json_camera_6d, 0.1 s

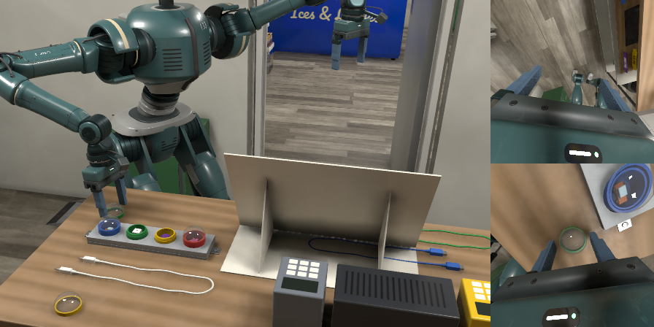R -336 109 1349, 11 92 37, -46 38 -80, 64. L 298 -294 1530, -1 90 43, -73 29 -62, 110. Base. Camera 1492, 1 -90 -43
{"right": {"position": [-0.336, 0.109, 1.349], "rotation": [0.882, 0.079, -0.464, -0.457, 0.380, -0.804], "gripper": 0.064}, "left": {"position": [0.298, -0.294, 1.530], "rotation": [0.688, 0.320, -0.651, -0.726, 0.293, -0.623], "gripper": 0.110}, "base": [0.000, 0.000, 0.000]}

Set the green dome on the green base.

{"right": {"position": [-0.336, 0.114, 1.352], "rotation": [0.882, 0.078, -0.464, -0.457, 0.378, -0.805], "gripper": 0.064}, "left": {"position": [0.298, -0.294, 1.530], "rotation": [0.688, 0.320, -0.651, -0.725, 0.293, -0.623], "gripper": 0.110}, "base": [0.000, 0.000, 0.000]}
